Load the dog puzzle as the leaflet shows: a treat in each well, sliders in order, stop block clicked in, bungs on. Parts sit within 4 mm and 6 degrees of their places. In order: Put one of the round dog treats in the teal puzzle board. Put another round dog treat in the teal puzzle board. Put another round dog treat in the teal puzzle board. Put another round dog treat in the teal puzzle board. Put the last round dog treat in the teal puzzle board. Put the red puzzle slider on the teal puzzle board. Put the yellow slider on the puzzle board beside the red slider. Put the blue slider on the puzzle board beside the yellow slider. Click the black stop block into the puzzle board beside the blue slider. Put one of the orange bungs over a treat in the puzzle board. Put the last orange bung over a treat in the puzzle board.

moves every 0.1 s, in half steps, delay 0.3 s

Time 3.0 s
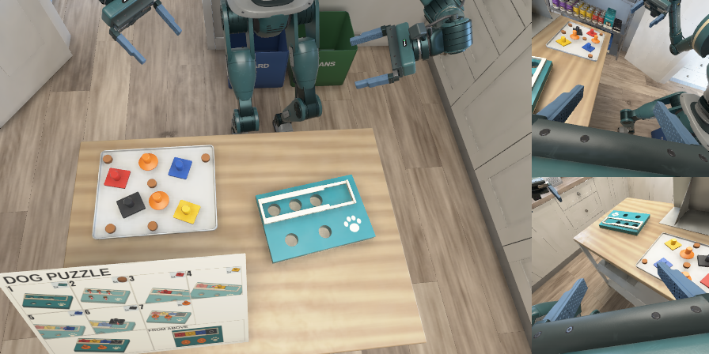C566 R449659403568552448439499420110e411682485 L564657395412548503497487599110e638664455

hold
B501499499
B502496497
B504491494
B506486490
B508481487
B510478484
B511475482
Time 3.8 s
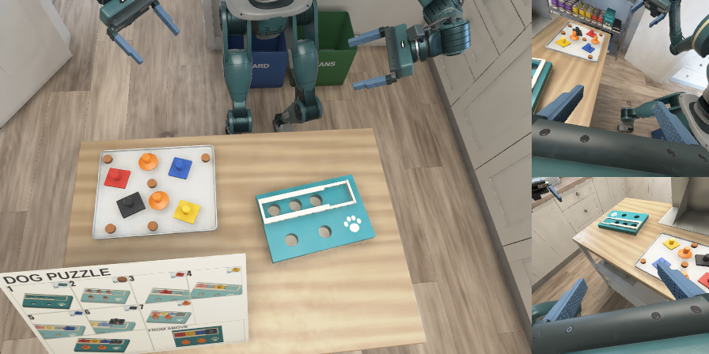C566 R447659402567552447439499421110e410682485 L562657394412548504498487599110e636664453

B513471479
B514468477
B515466476
B515464475
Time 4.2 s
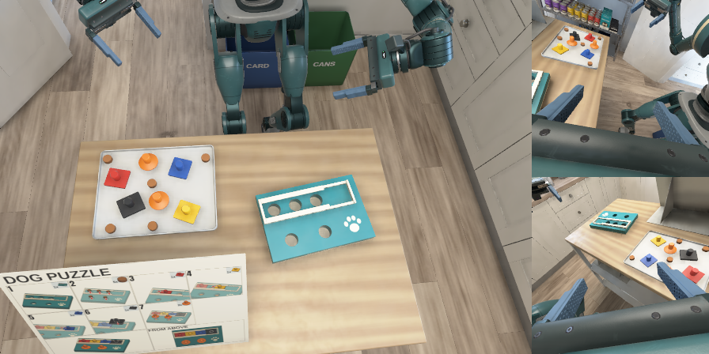C566 R435659400565552444435499424110e401682484 L549657386413548508502487599110e626664442

B516462473
B517461472
B517462472
B516463473
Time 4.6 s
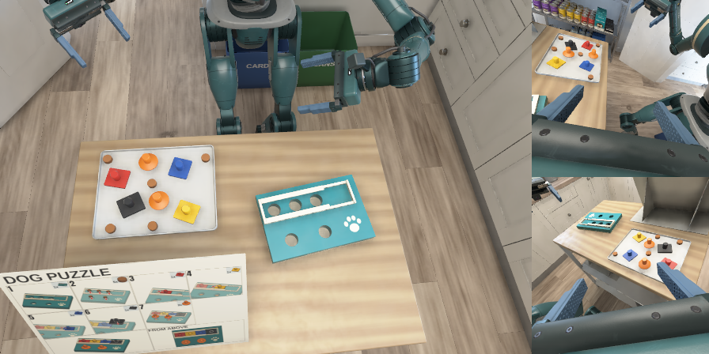C566 R416659397561552440430499429110e388682483 L529657375413548514509487599110e609664425

B516463474
B515464475
B515466476
B514468477
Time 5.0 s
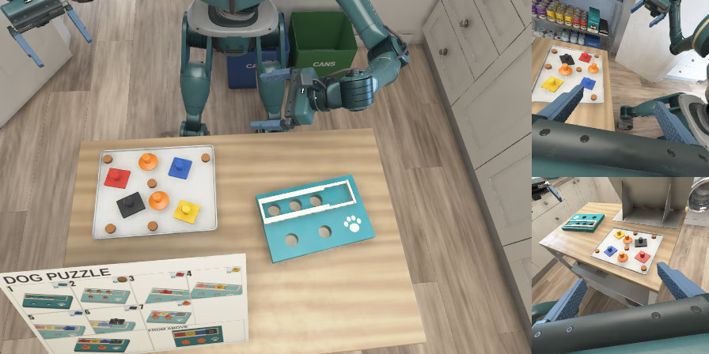C566 R396659395556552436425499434110e373682483 L507657365415548521516487598110e588664407

B513471479
B511475482
B509479485
B507483487
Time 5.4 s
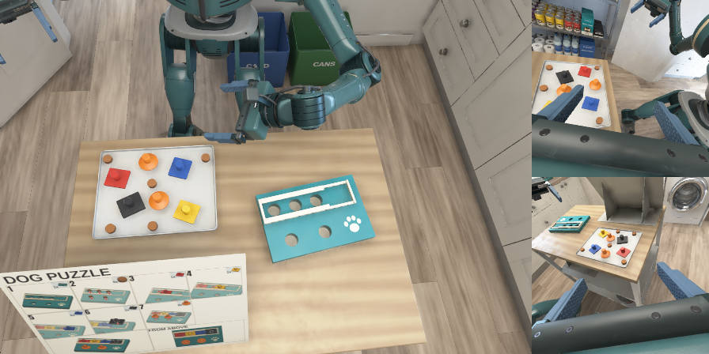C566 R373659395551552431420499440110e359682485 L481657356417548528524487596110e569664393

B506487490
B504491494
hold
hold
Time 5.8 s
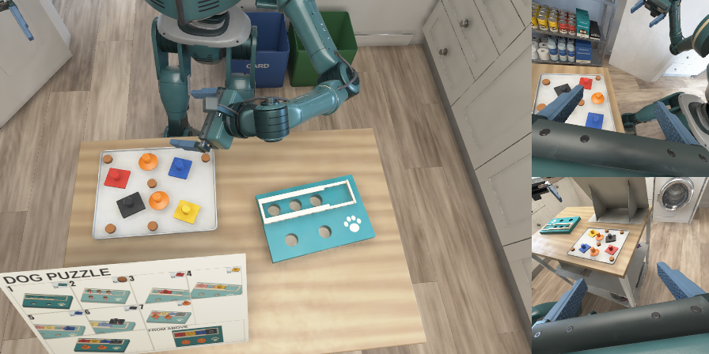C566 R360659396547552429417499444110e350682486 L466657352418548532529487595110e555664384

hold
hold
hold
hold
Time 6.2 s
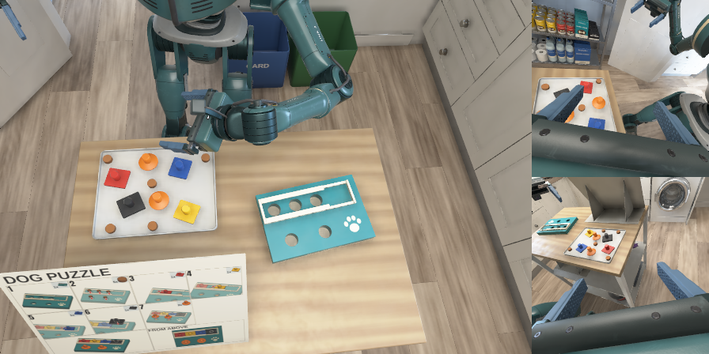C566 R357659397546552428416499445110e348682487 L462657351419548533530487594110e552664382

hold
L503518503497490497460
L507538505494480492460
L510552510492474491460
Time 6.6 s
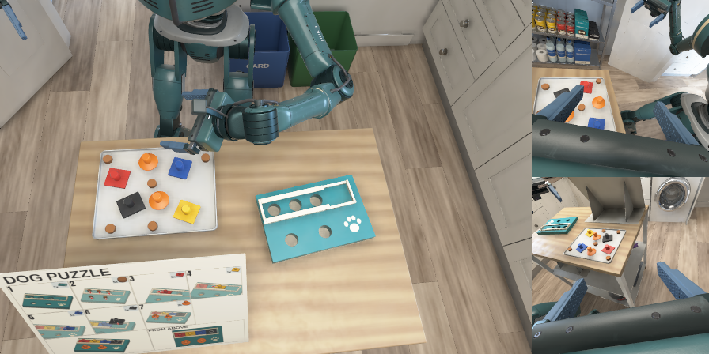C566 R357659397546552428416499445110e348682487 L463657351419548533530487594110e552664383

L513562510491470489460
L513566510491468486460
L513566510493468485460
L513564510494468487468
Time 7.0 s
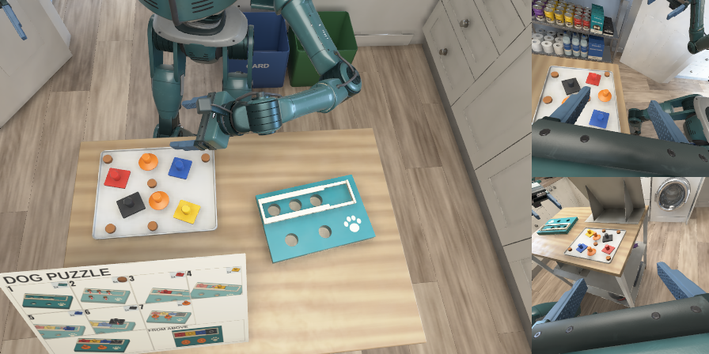C566 R357659397546552428416499445110e348682487 L464664352418553521518489598090e558666388

L516566510496468485500
L517570512496468485500
L514574511497470484500
L514578511499472486500
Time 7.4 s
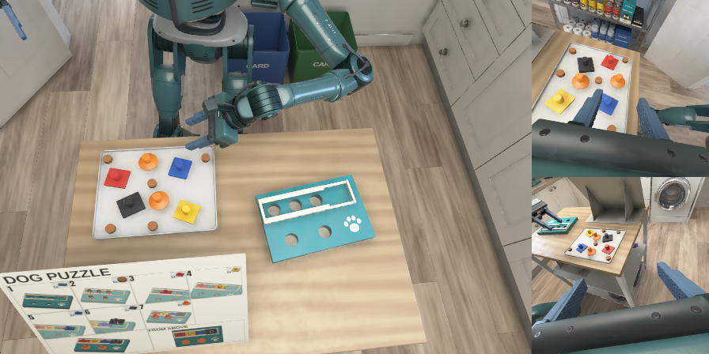C566 R357659396546552428416499445110e348682487 L467680354422563495490495599050e567668397

L513576510498476488500
L511564507501484492500
L504544502502492496500
L500524500
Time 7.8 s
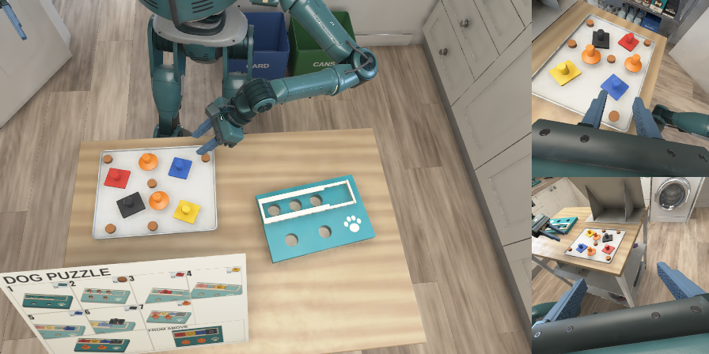C566 R357659396546552428416499445110e348682487 L470696357433571478468499595040e572670404

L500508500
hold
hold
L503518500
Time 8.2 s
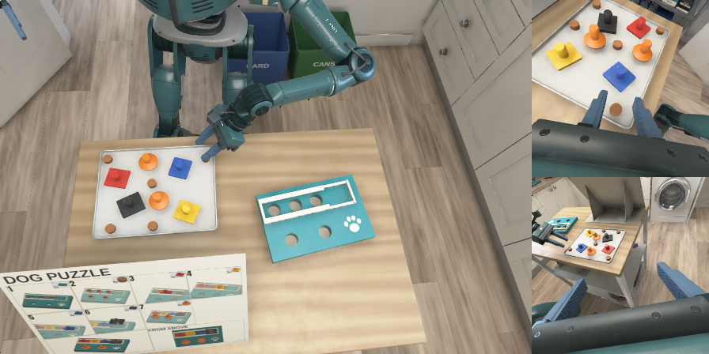C566 R357659396546552428416499445110e348682487 L471704358436572475463500593040e572673407

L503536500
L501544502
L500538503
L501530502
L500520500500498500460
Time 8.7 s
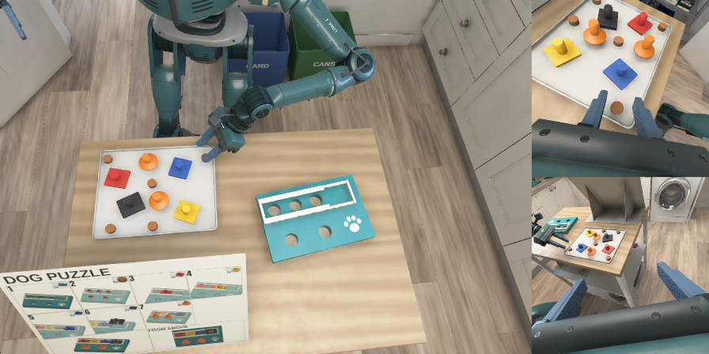C566 R357659397546552428416499445110e348682487 L472708358436572475463500593040e572674408

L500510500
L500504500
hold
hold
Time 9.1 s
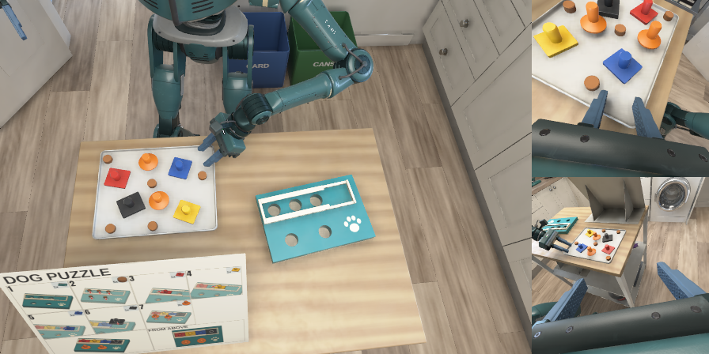C566 R357659397546552428416499445110e348682487 L472714358436572474462500593036e572676410

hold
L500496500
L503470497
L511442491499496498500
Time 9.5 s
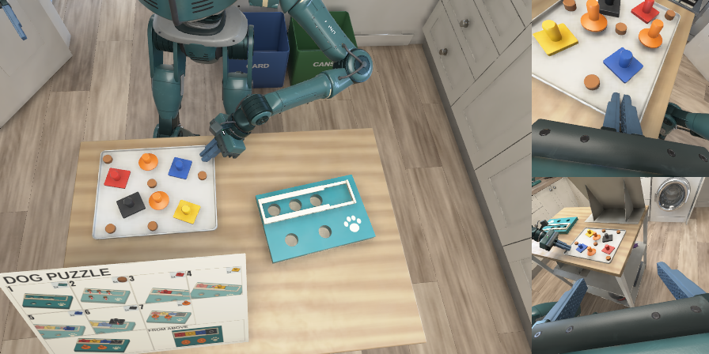C566 R357659397546552428416499445110e348682487 L472715358436572474462500593000e571676410

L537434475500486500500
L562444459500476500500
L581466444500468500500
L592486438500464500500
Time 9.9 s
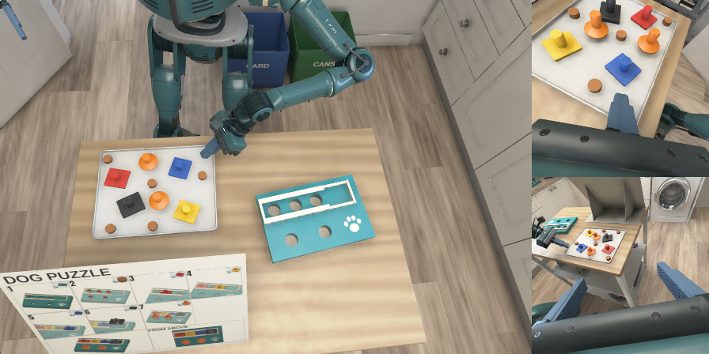C566 R357659396546552428416499445110e348682487 L472710357436573474462500592000e572674409

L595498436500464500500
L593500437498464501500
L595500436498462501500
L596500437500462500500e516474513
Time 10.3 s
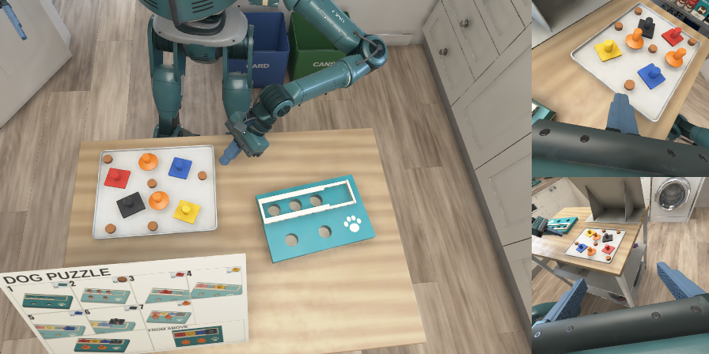C566 R357659397546552428416499445110e348682487 L486701348443573462445500583000e579666413

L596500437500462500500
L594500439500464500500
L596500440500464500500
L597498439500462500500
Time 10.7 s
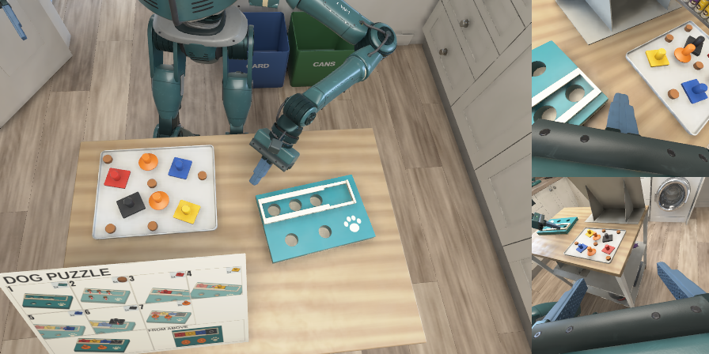C566 R357659397546552428416499445110e348683487 L509701332457572446422500562000e583661417

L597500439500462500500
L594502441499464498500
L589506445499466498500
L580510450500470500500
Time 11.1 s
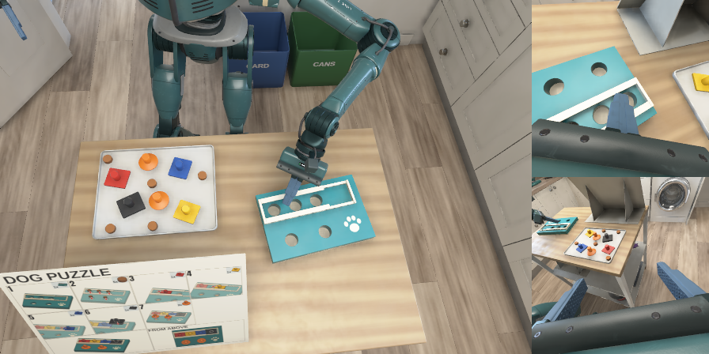C566 R357659397546552428416499445110e348683486 L527701321471572438409500542000e584659417

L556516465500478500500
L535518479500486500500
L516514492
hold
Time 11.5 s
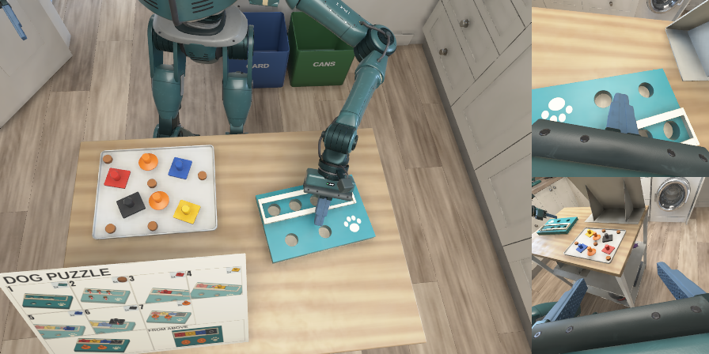C566 R357659397546552428416499445110e348683486 L549702307489572432401500515000e582662414

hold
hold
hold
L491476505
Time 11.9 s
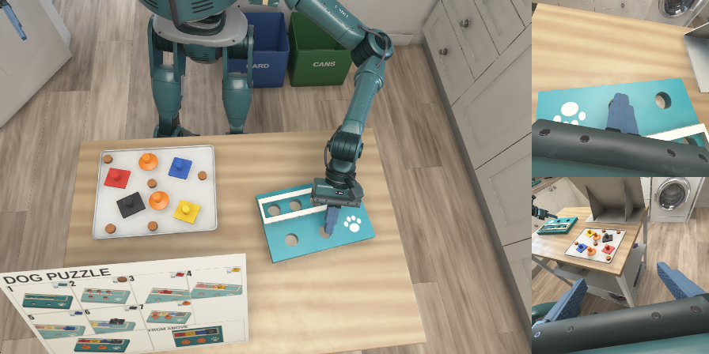C566 R357659397546552428416499445110e348683486 L553705304494572431400500509000e580663413

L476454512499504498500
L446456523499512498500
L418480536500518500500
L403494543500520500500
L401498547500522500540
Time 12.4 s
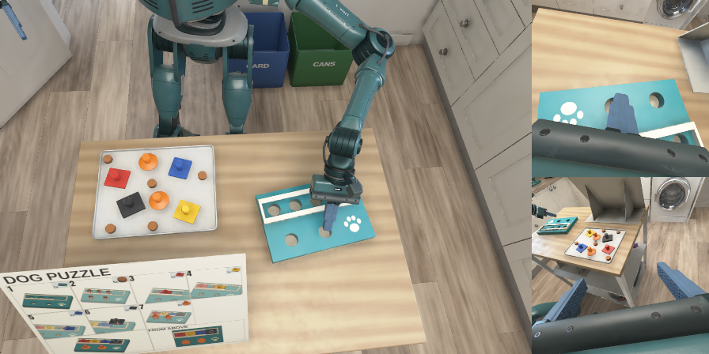C566 R357659396546552428416499445110e348682486 L551700305493572431400500510000e581662413

L401500547500524500500
L402500544500522500500
L402502544501522502500e489512486
L400500545501522502500
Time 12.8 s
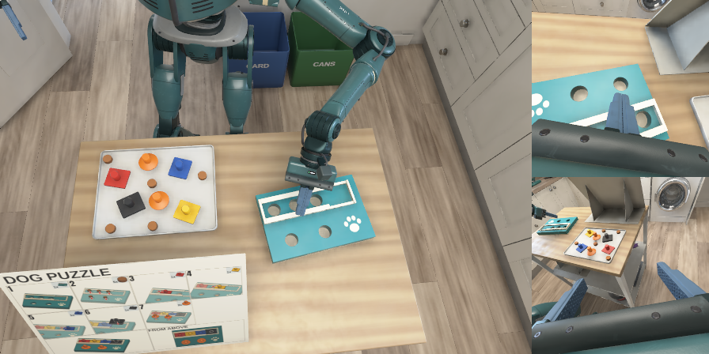C566 R357659397546552428416499445110e348683486 L532697314484572433403500524004e581662414

L403498546500522500500
L403500546500522500500
L403502546500522500500
L401502547500522500500
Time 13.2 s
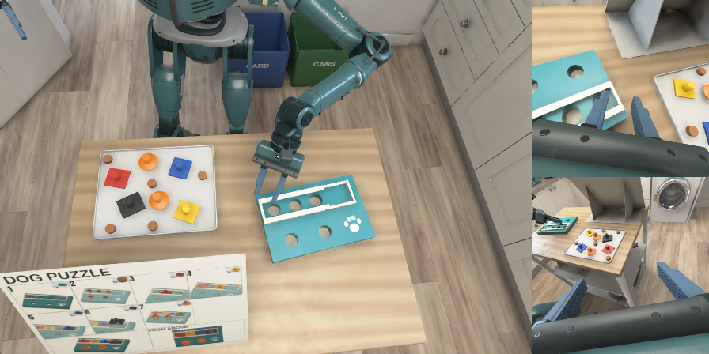C566 R357659396546552428416499445110e348683486 L514697323474572436407500538035e579665411

L403502546498522501500
L410508542498520501500
L419524537500518500500
L434536530500516500500
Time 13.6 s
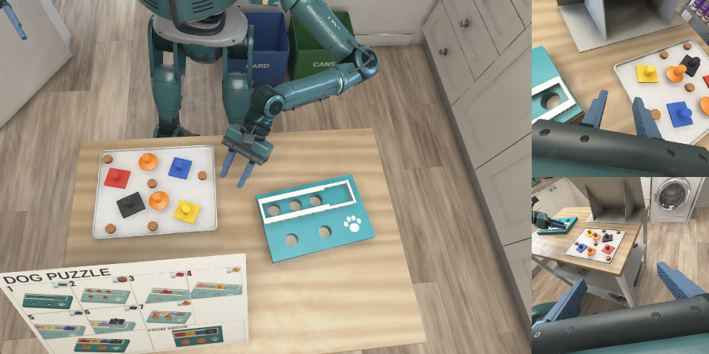C566 R357659396546552428416499445110e348683486 L490697334463572441416500554040e572672406

L461540519
L482536510501504502500
L494520502
L498508501
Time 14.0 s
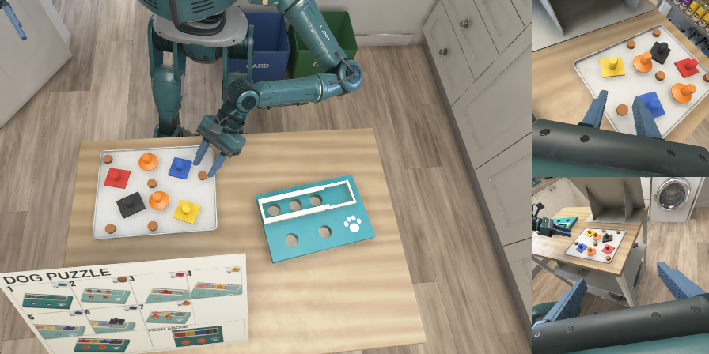C566 R357659396546552428416499445110e348683486 L473701342455572446424501565040e564679402

hold
hold
L502522499e504498505
L504542499
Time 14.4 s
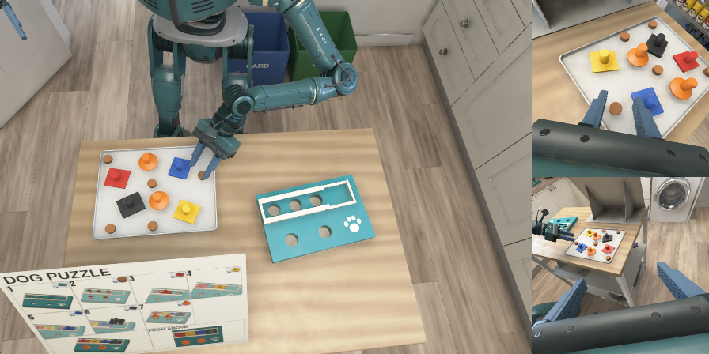C566 R357659396546552428416499445110e348683486 L470706343454572448425500566040e562681403

L503542500
L502530499500500500460
L500516500
L500506500
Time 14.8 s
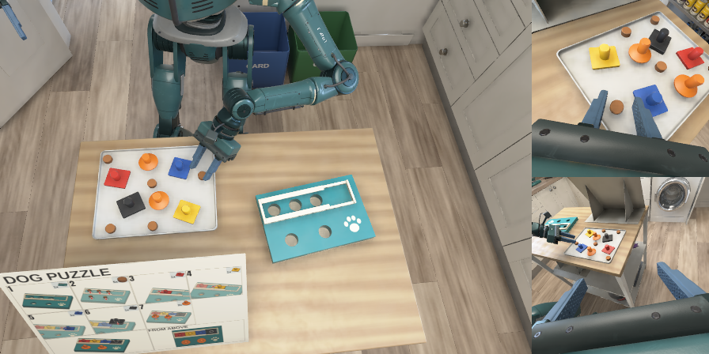C566 R357659396546552428416499445110e348682487 L471711343454572448425500566040e563681404

hold
hold
hold
L500496500
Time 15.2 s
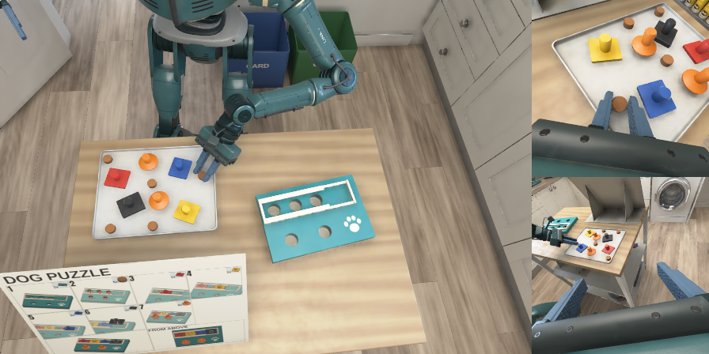C566 R357659397546552428416499445110e348682487 L471715344454572448425500566023e563683406

L503472497
L511444494500498500500
L534436485500490500500
L561442471500482500500
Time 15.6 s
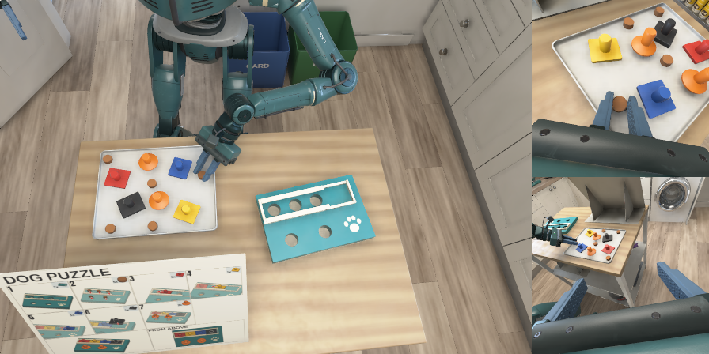C566 R357659397546552428416499445110e348682487 L471714344454572448425500566022e563683406

L584464460500476500500
L593486455500474500500
L599496453500472500500
L600500452500472500500
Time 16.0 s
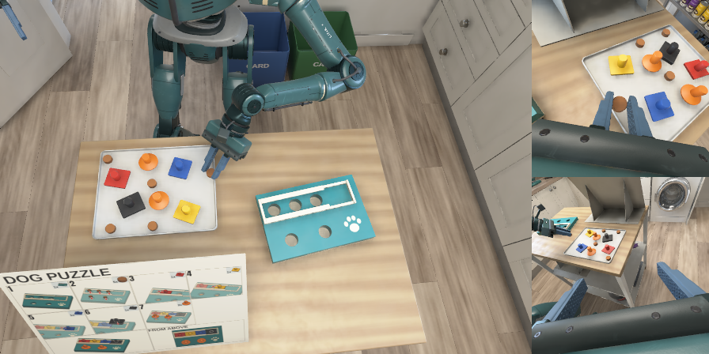C566 R357659397546552428416499445110e348682487 L480701339459571444419500559022e567677404

L597500454500472500500e529472520
L599500453500472500500e525472515
L599500453500472500500
L600500455500472500500
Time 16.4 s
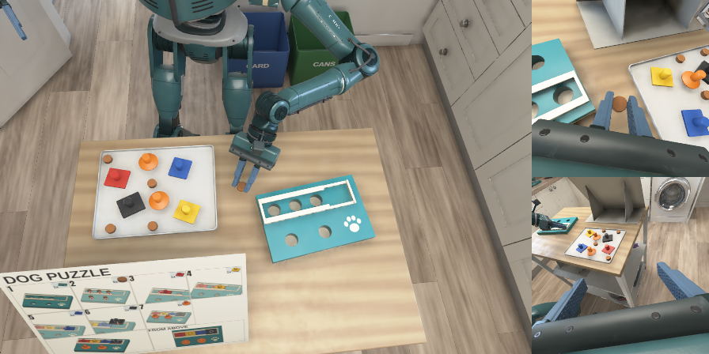C566 R357659397546552428416499445110e348682487 L501701329471572437409499541022e574671409

L598500456499472498500
L598500456499472498500
L597500454500472500500
L596500456500472500500
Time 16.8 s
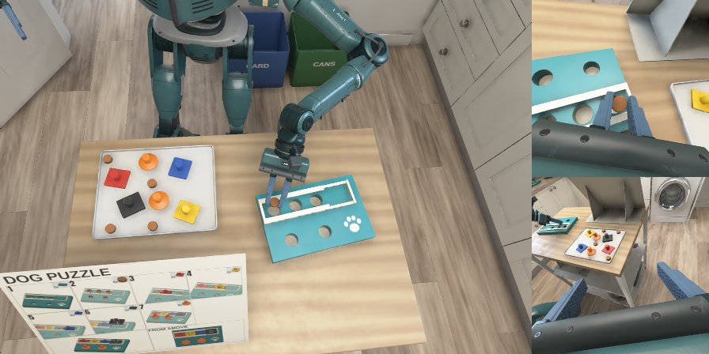C566 R357659397546552428416499445110e348683486 L522701319485572432402499522022e579666413

L589504461500474500500
L579510467500478500500
L555516476499484498500
L533520483499490498500
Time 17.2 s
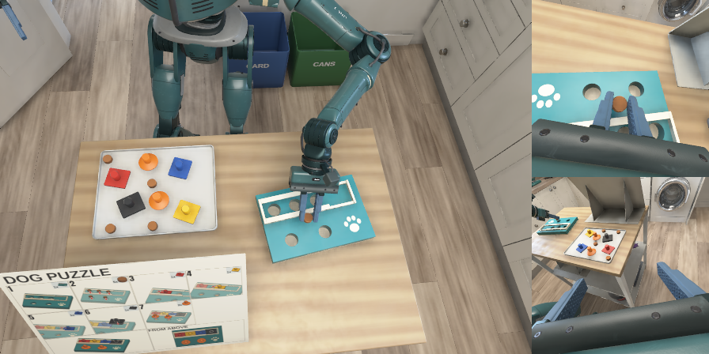C566 R357659396546552428416499445110e348683486 L543701309499572430400500501022e580665413

L513516494
L504506499
hold
hold
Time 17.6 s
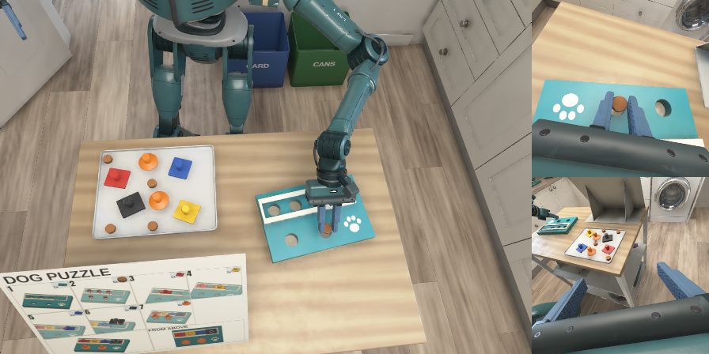C566 R357659397546552428416499445110e348683486 L553704304506571430400500491022e579666412

L500510500
L499520498
L499522498
L498514501
L498506501
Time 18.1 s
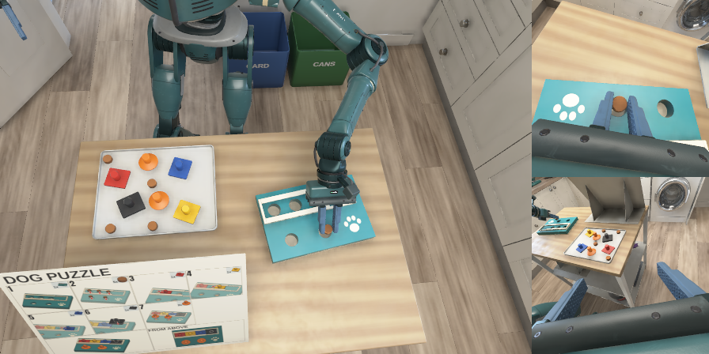C566 R357659397546552428416499445110e348683486 L554705304506571430400500491022e578666412

hold
hold
L500500500500500500515
hold
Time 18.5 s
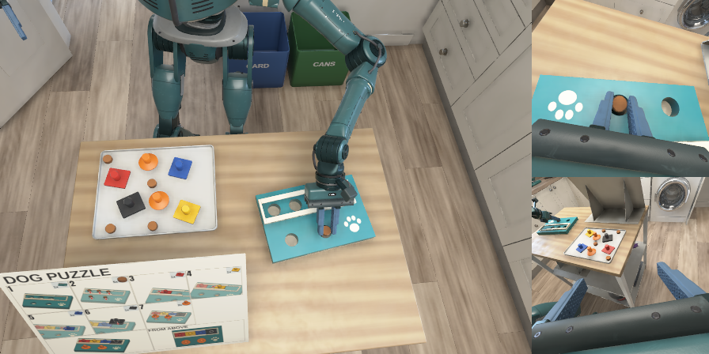C566 R357659396546552428416499445110e348683486 L554709304506571430400500491022e578668412

hold
L500500500500500500493
hold
hold
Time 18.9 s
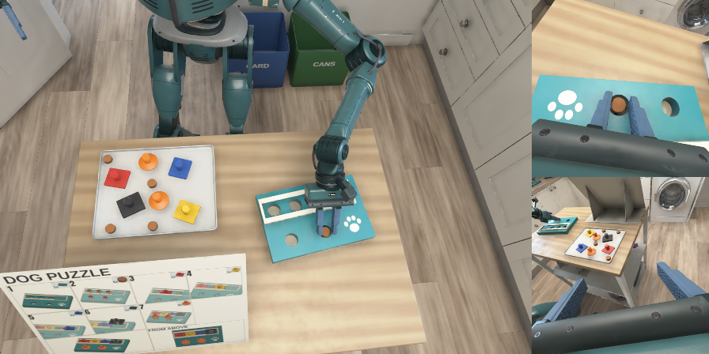C566 R357659397546552428416499445110e348683486 L554709304506571430400500491031e578668412

hold
hold
hold
L490472500
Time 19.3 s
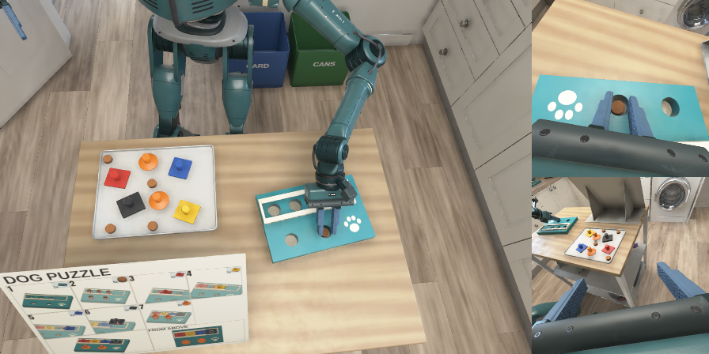C566 R357659397546552428416499445110e348683486 L554709304506571430400500491024e578668412

L474450500500502500500
L439454501500504500500e489494478
L406476502503506500500
L390490502502508499500
L388496501500508500516
